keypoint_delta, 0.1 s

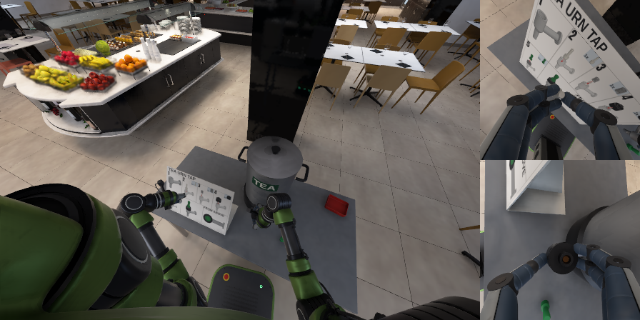R 81 822 293, -23 89 40, 33 -31 89, 37, tips 0 -26 144, 12 28 146, -12 26 146. L -298 712 334, 2 90 43, 94 -16 30, 0, tips 0 10 145, 12 -9 147, -12 -4 145. Base. Camera 991, 0 78 63, 100 0 0

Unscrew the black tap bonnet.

R498499498508497515500506488t500515495i500486496m500487496 L500500500t500496499i500508497m500500500 B500500500
